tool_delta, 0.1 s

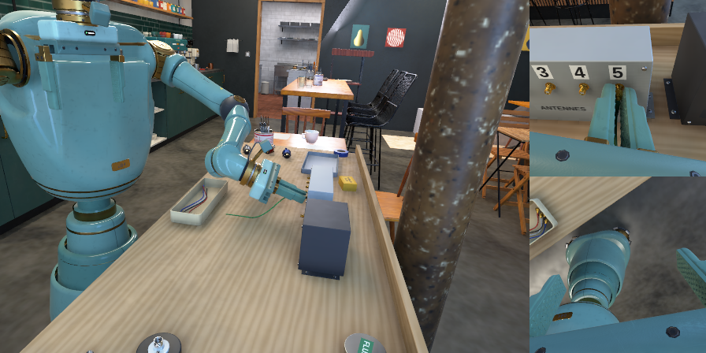R -304 94 599, 0 100 0, -50 0 -87, 110. L 107 333 766, 93 36 -8, -18 27 -95, 7. Base. Camera 1255, 2 35 94, 100 -5 0

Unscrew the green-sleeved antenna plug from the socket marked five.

R500500500 L498500500480500447497 B500500500
